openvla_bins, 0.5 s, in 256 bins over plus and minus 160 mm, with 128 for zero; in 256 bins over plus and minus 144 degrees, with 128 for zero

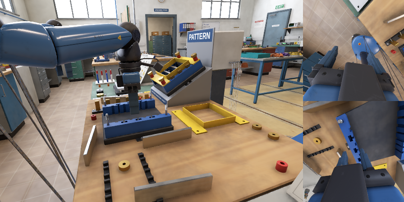R -58 22 546, 6 94 34, -13 -33 93, 40. L -458 -141 858, 4 94 34, 80 17 -58, 94. Base. Camera 313, -4 -94 -34

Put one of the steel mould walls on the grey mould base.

63 118 92 130 166 142 108 128 128 128 128 128 128 255 128 128 128
